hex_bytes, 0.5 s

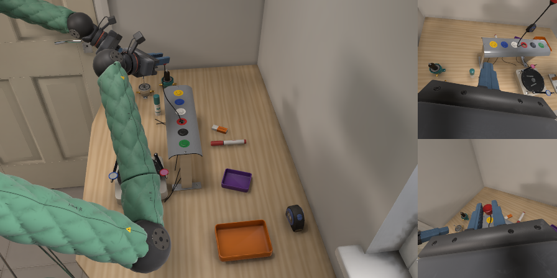R -137 698 1053, 62 35 71, 75 0 -66, 20. L -260 797 1181, 80 59 -13, -15 0 -99, 0. Base. Camera 1078, 1 71 71, 100 -1 0

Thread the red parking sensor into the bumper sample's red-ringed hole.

7A08D87F5800800800FFF800800800800800800FFF800800800
